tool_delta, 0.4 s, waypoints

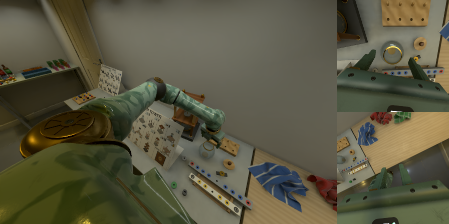R 485 204 -202, 30 92 24, 62 0 -78, 34. L 243 545 389, 18 97 14, 62 0 -79, 90. Base. Head 51 40. Camera 706, 0 65 76, 100 0 0

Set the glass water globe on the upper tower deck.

L485502546 B500500500
